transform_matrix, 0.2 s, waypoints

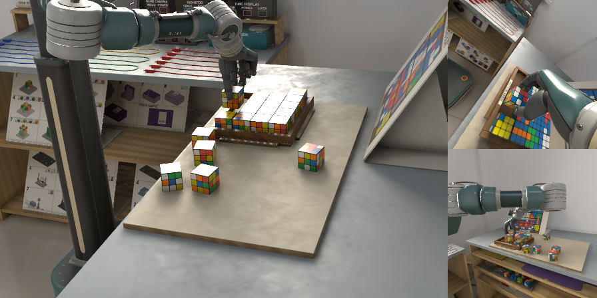R 429 -69 99, -2 0 -100, -2 100 1, 38, tips 16 20 124, 24 73 125, 6 73 125, -10 43 56, -22 42 51. Base. Camera 942 -1360 657, -35 82 -46, 93 36 -6
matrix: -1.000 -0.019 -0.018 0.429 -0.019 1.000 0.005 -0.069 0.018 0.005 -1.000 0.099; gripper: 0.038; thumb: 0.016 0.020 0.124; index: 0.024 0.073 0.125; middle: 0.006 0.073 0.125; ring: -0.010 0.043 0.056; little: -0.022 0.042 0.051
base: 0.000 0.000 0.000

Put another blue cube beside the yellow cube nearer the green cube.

matrix: -1.000 -0.018 -0.016 0.431 -0.018 1.000 0.005 -0.069 0.016 0.006 -1.000 0.088; gripper: 0.023; thumb: 0.017 0.031 0.122; index: 0.023 0.067 0.124; middle: 0.006 0.068 0.123; ring: -0.010 0.044 0.055; little: -0.021 0.041 0.052
